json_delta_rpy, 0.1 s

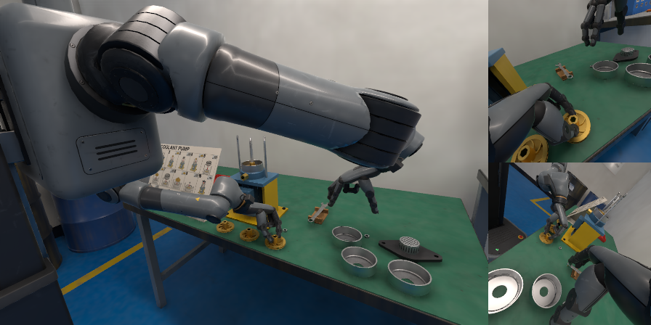R 572 -348 127, 0 0 -100, -3 100 0, 96, tips 17 -13 122, 29 105 124, 6 107 125, -13 41 66. L 444 -151 27, -4 -40 -92, -100 9 0, 6, tips 17 -31 123, 25 -60 125, 6 -45 63, -14 -43 56. Base. Camera -94 -499 456, 74 61 -27, 62 -78 -8

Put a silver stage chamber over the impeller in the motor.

{"right": {"position": {"x": 0.2, "y": 0.4, "z": -11.4}}, "left": {"grip": 0.00}}
